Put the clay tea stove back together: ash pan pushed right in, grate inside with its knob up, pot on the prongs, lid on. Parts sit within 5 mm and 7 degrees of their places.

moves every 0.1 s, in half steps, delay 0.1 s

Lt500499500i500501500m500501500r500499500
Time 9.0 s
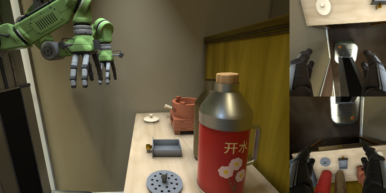C514 R448519401500600500508500600126t518426647i518574647m482574647r482426647e378484388 L449529474500600500492500400126t518574647i518426647m482426647r482574647e377490487

R510498502t500506500i500494500m500494500r500506500 L510498499t500494500i500506500m500506500r500494500
R525498504t500511500i500489500m500489500r500511500 L527498494t500488500i500512500m500512500r500488500
R532506506t500512504i500482505m500482505r500518505 L546500491t500489500i500512500m500512500r500488500
R531514504t500499499i500500499m500500499r500500499 L560500488t500491500i500511500m500511500r500489500
R528534501t500499499i500500499m500500499r500500499 L558496490500490500500t500494500i500511500m500511500r500489500
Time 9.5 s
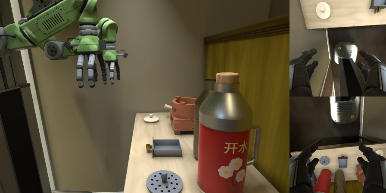C514 R455520402499600500508500600108t518437649i518560649m482560649r482440649e384485389 L459529472499600500492500400105t518561647i518440647m482440647r482560647e387489486

R526562498i500503497m500503497r500497497e515540502 L544492495499474499500t500495500i500511500m500511500r500489500e530496494
R523584495t500503500e506522500 L537488499500454497500t500495500i500511500m500511500r500489500e537494493
R520596495500498497500t500518502i500475502m500475502r500525502 L538482500501434499500t500493500i500511500m500511500r500489500
R514602492t500502500i500500499m500500499r500500499 L542478502500422500500t500492500i500511500m500511500r500489500
R508604488500498497500i500504499m500504499r500496499 L545476502499420499500t500491500i500512500m500512500r500488500e548486494
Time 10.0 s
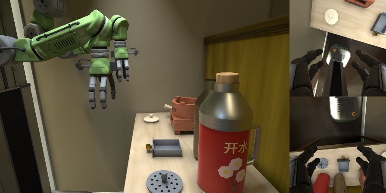C514 R461543401499600500507500600089t518445648i518551648m482551648r482449648e387494390 L471526472499600500539500408079t518551647i518456647m482456647r482544647e400488484

R499602484e493530498 L548474502501418499500t500491500i500512500m500512500r500488500e547478495
R494598481e489510497 L548474505501418499500t500491500i500512500m500512500r500488500e547478495
R491580484 L548472505500418497500t500492500i500511500m500511500r500489500e548476496
R493556490500498497500 L548472505499418499500t500490500i500506500m500506500r500494500e550476498
R497530494 L548470505500418500500t500488500i500505500m500505500r500495500e551474497
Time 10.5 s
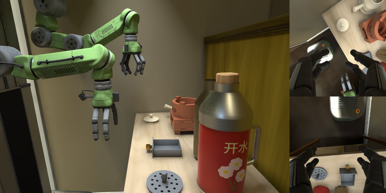C514 R461566397499600500506500600109t518438647i518563647m482563647r482437647e385500389 L485519473500600500592500462049t518537647i518472647m482472647r482528647e413481482

R497512497 L549470506501418499500t500491500i500501500m500501500r500499500e551468497
L551470508501418499500t500489497i500518495m500518495r500482495
L551468508500418497500t500497500i500501500m500501500r500499500
L545472508499420499500t500492498i500510497m500510497r500490497
L539474507499424499500t500501501i500492502m500492502r500508502
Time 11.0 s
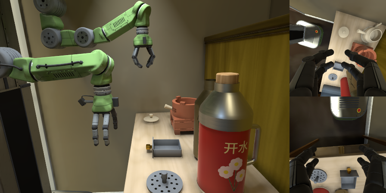C514 R461568397500600500506500600109t518437647i518563646m482563646r482437646e384500389 L499511475499600500593501537028t518525646i518480645m482480645r482520645e427475482

L532476508501438499500r500506501
L525480507501458499500t500503501
L514488503499476499500
hold
hold
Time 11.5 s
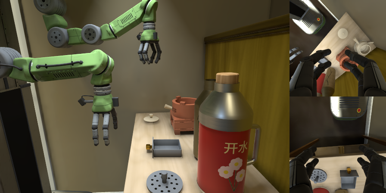C514 R461568397500600500506500600109t518437647i518563646m482563646r482437646e384500389 L505507476500600500574500567035t518525646i518475647m482475647r482525646e433472482

L497498500
hold
R500498500
L497498500
hold
L494498500
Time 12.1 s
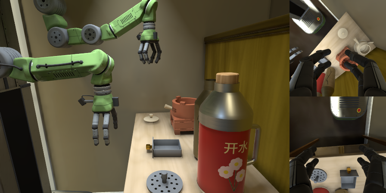C514 R461568397500600500506500600109t518437647i518563646m482563646r482437646e384500389 L505507476500600500574500567035t518525646i518475647m482475647r482525646e433472482

hold
hold
hold
B501500500
B506502500
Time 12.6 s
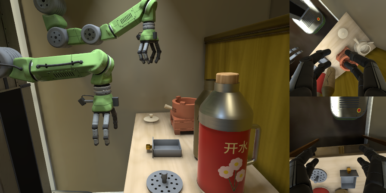C514 R461568397500600500506500600109t518437647i518563646m482563646r482437646e384500389 L505507476500600500574500567035t518525646i518475647m482475647r482525646e433472482

B516505500
B526508500
L508504503501500501500 B536511500
B543513500
B548515500
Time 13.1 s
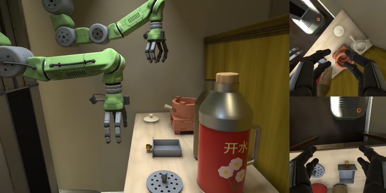C514 R476567400500600500506500600109t518437647i518563646m482563646r482437646e400500392 L520507479500600500574500567035t518525646i518475647m482475647r482525646e449472485

B550515500
B550515500
B547514500
B542513500
B535511500
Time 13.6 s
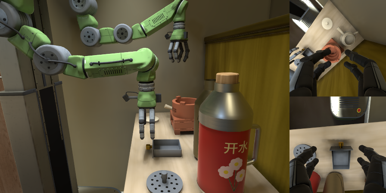C514 R504568406500600500506500600109t518437647i518563646m482563646r482437646e426500398 L548507485500600500574500567035t518525646i518475647m482475647r482525646e475472491

B527508500
B517505500
B507502500
hold
hold
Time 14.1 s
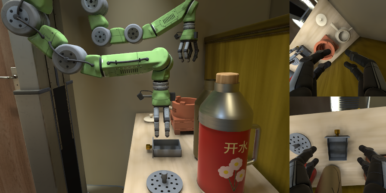C514 R512568408500600500506500600109t518437647i518563646m482563646r482437646e434500400 L556507487500600500574500567035t518525646i518475647m482475647r482525646e483472493

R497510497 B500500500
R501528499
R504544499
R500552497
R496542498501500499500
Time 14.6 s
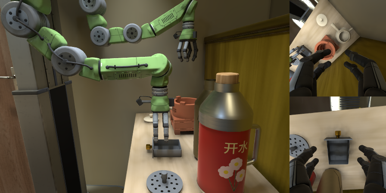C514 R512576407500600500506500600109t518437647i518563646m482563646r482437646e435502400 L556507487500600500574500567035t518525646i518475647m482475647r482525646e484472493

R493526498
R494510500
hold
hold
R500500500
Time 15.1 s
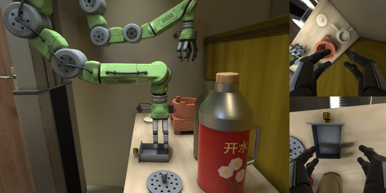C514 R511580407500600500506500600109t518437647i518563646m482563646r482437646e435503400 L555507487500600500574500567035t518525646i518475647m482475647r482525646e484472493

hold
hold
R485500492500502500500
R472500485
R458502478500504500500
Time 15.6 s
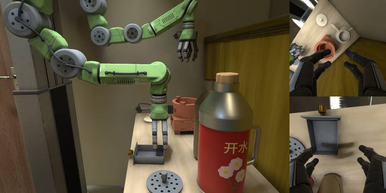C514 R509580406500600500506500600109t518437647i518563646m482563646r482437646e434503400 L556507487500600500574500567035t518525646i518475647m482475647r482525646e484472493

R453504475500506500500
R457508477
R468514483500502500500
R483530491499502501500
R493544495
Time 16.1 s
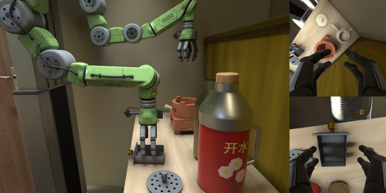C514 R499584400500600500510500599109t518437647i518563646m482563646r482437646e424504399 L555507487500600500574500567035t518525646i518475647m482475647r482525646e484472493

R499540499
R499528501
R499514501
R497504500
hold
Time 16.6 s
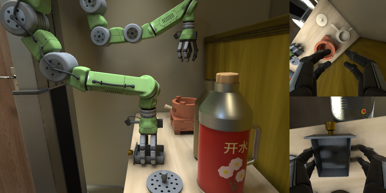C514 R500591400499600500510500599109t518437647i518563646m482563646r482437646e426506399 L556507487500600500574500567035t518525646i518475647m482475647r482525646e484472493

hold
R489498494500500497500
R479498486
R475496488
R476496492
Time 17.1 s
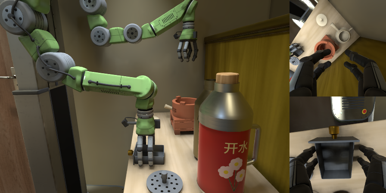C514 R496591398501600500510500599109t518437647i518563646m482563646r482437646e422506399 L556507487500600500574500567035t518525646i518475647m482475647r482525646e484472493

R486498497
hold
hold
Rt500504500i500497500m500497500r500503500
Rt500509500i500491500m500491500r500509500
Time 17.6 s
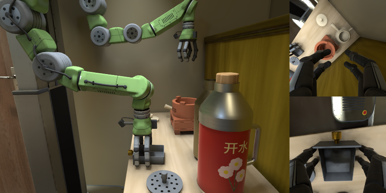C514 R495591398501600500510500599108t518438647i518562646m482562646r482438646e420505399 L556507487500600500574500567035t518525646i518475647m482475647r482525646e484472493

R497498500t500512500i500488500m500488500r500512500
Ri500488500m500488500r500512500
Rt500505500i500488500m500488500r500512500
Rt500503500i500495500m500495500r500505500
Rt500504500i500495500m500499500r500500501
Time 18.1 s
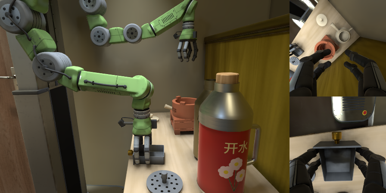C514 R494590398501600500510500599081t518450647i518548646m482548646r482451646e420505399 L555507487500600500574500567035t518525646i518475647m482475647r482525646e484472493

Ri500500501
Rt500508500i500480499m500479499r500521499
Rt500523498i500460492m500460492r500541492
R499496499t500534494i500446482m500446483r500554483 L497500500
R499482499t500535493i500449483m500449483 L500514494
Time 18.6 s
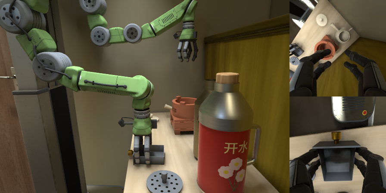C514 R494590398500600500510500599076t518452647i518544647m482544647r482452647e420505399 L556507487500600500574500567035t518525646i518475647m482475647r482525646e484472493

R499466501 L502530487497500497500
R501468513 L505552482492500491500
R503474527 L505570476485500487500
R508482556500498500500e501496499 L507582472481500482500e476586506
R513484583500496500500e524496497 L507584469481500482500e480546505
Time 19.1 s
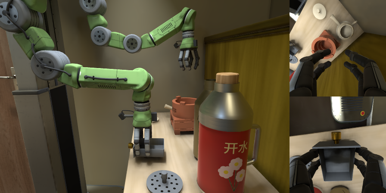C514 R496584404501600500510500600076t518452647i518544647m482544647r482452647e420504398 L558523481508599491574500567035t518525646i518475647m482475647r482525646e481489493

R516486600499494501500 L507586469484500485500
R517488607500492500500 L508586468488498487500
R514492604503490500500 L507584469491498490500
R513492600503490500500 L508574473493500493500
R518494603501492501500 L505556482496500496500
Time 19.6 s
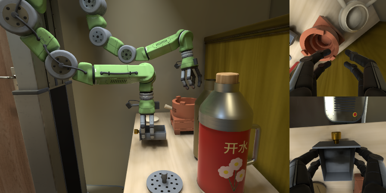C514 R500581432500600499502501600076t518452647i518544647m482544647r482452647e430504401 L561545473517597481574500567035t518525646i518475647m482475647r482525646e475499493

R524498606 L500536489497500497500
R527500606 L499518496
R524500597
R521500573 L497498500
R515502546
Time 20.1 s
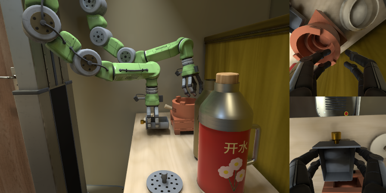C514 R506582457499600499500501600076t518452647i518544647m482544647r482452647e445503413 L561551471518596480574500567035t518525646i518475647m482475647r482525646e474501493

R506502521
hold
R499498499
hold
L497500500t500498500i500503500m500503500r500498500
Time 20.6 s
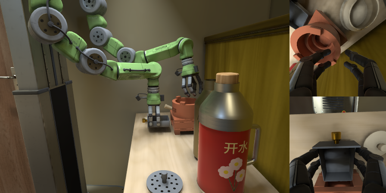C514 R507582460499600499500501600076t518452647i518544647m482544647r482452647e447503415 L561550471518596480574500567035t518525646i518475647m482475647r482525646e474501493

L496508498500502500500t500495500i500505500m500505500r500495500
L492520497i500505500m500505500
L492532497500502500500t500495500i500505500m500505500r500495500
L496538498t500495500i500505500m500505500r500495500
L499532499t500495500i500505500m500505500r500495500
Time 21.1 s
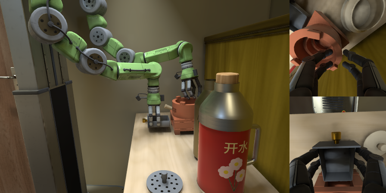C514 R507582460500600500500500600076t518452647i518544647m482544647r482452647e447503415 L560557471518596479575500566022t518519646i518481647m482481647r482519646e473502493

L497522500t500495500i500505500m500505500r500495500
L497510500t500498500i500505500m500505500r500495500
R500496500 Lt500501500i500505500m500505500r500495500
R504494502501500499500 Li500506500m500506500r500501500
R510492502502500496500 Lt500498499i500502499m500502499r500498499
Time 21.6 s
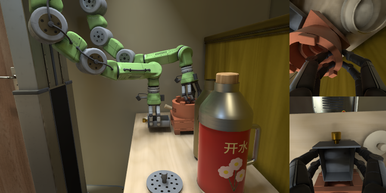C514 R508582461500600500500500600076t518452647i518544647m482544647r482452647e447503415 L560560471518596479575500566014t518517647i518487647m482487647r482516647e472503493

R514494501 Lt500486494i500519491m500519491r500480491
R517496501501500499500 Lt500474487i500533479m500533479r500463479
R520496501 L499500499t500467481i500542469m500542469r500455469
R520496498 L496502498t500469482m500541470
R520498498 L492510500r500457470
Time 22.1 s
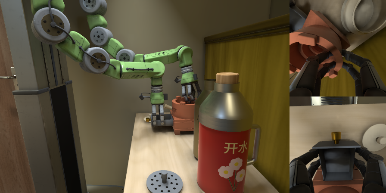C514 R513581461501600501500499600076t518452647i518544647m482544647r482452647e450502416 L560561471518596479575500566008t519514645i518489646m482489646r482514646e472503493

R521496500 L489516500
R528494498 L487518498
R535494500
R537494502 L486518499500500503500
R537492502
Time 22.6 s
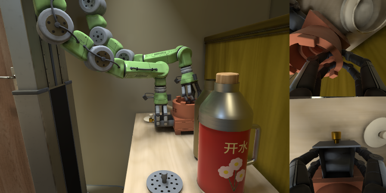C514 R518582461500600500500500600076t519452647i518544647m482544647r482452647e455501419 L561561471520596479575499566008t519514645i518489645m482490646r482515646e472503493

R533492500
R530492500
hold
R516494499
hold
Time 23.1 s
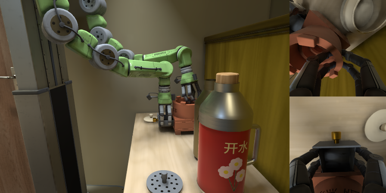C514 R521582461500600501500499600076t519452647i518544647m482545647r482453647e459500420 L561561471520596479575499566008t519514645i518489645m482490646r482515646e472503493

hold
R506496500501500499500t500526496i500460490m500460490r500542490 L493508498
R500498500t500509500i500486499m500486499r500515499 L496498498
Rt500499500i500501500m500501500r500500501 L496496498
Rt500499500m500501500r500499500
Rt500499500i500502500m500502500r500499500
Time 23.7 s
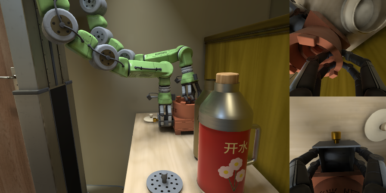C514 R522582461500600501500499600080t519450647i518546647m482546647r482450647e458500420 L561561471518596479575500566008t519513645i518489646m482490646r482514646e472503493

R493498498t500499500i500502500m500502500r500499500
R475496499500500494500t500496500i500507500m500507500r500496500
R455494498500498489500t500489500i500512500m500512500r500488500
R432490497499498484500i500512500m500512500
R418490496499498482500t500493500i500509500r500493500
